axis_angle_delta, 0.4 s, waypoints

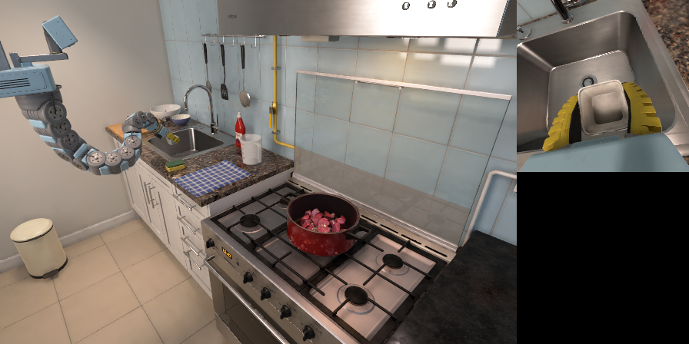R 726 154 979, 69 3 -72, 4 -100 0, 60. Base. Camera 29 -1531 1621, 56 69 -45, 77 -64 -3

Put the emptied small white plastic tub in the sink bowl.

position: 9.8 -0.1 -10.4; rotation: 0.08 0.99 0.10 1.9; gripper: 5.6
